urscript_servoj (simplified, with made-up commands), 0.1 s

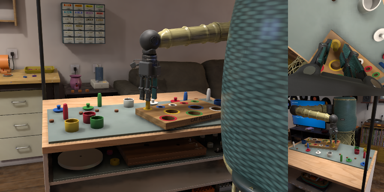R joints 94 38 82 114 90 84 -120, 654 -62 99, 1 0 -100, 28 -96 1, 36. Torso joints 609. Camera -240 675 380, 76 -61 -24, -62 -79 2
servoj([1.6454, 0.6656, 1.4281, 1.9963, 1.5739, 1.4601, -2.0977])
rq_move(174)
set_torso([0.609])

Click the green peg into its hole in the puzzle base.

servoj([1.6721, 0.6375, 1.4645, 1.9420, 1.6223, 1.5009, -2.1259])
